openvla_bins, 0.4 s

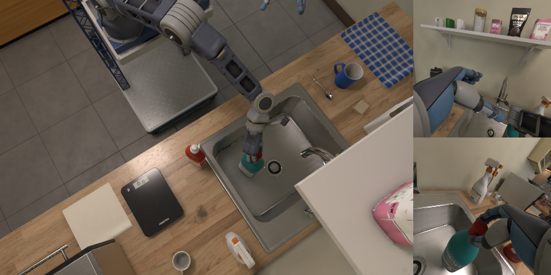R 178 66 975, 27 51 81, -49 80 -34, 29, tips 13 15 105, 20 56 105, 5 57 105, -9 36 46. L 205 -353 751, -13 98 17, -95 -17 26, 81, tips 13 10 103, 18 -89 104, 3 -89 105, -11 -90 102. Camera 1109, 1 -26 -97

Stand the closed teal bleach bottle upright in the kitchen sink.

128 138 164 128 128 128 43 128 128 128 128 128 128 128 128 128 128 128 128 128 128 128 128 128 128 255 128 128 128 128 128 128 128 128 128 128 128 128
